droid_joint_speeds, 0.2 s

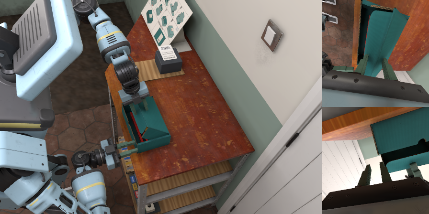R joints 69 42 -101 131 -53 -92 98, 434 -138 102, 100 6 -1, -6 100 4, 26. L joints 135 16 -112 102 93 -58 -3, 501 -7 163, 23 -19 -95, 97 5 23, 40. Torso joints 422. Base. Camera 286 -687 1120, 25 56 -79, 94 -32 8

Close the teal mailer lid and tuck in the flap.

[0.40, 0.56, 0.20, 0.44, 1.23, 0.52, -0.16, 0.77, 0.07, 0.00, -0.14, 0.31, -0.49, 0.15, 0.46, 0.64, 0.002, 0.000, 0.000, 0.00]
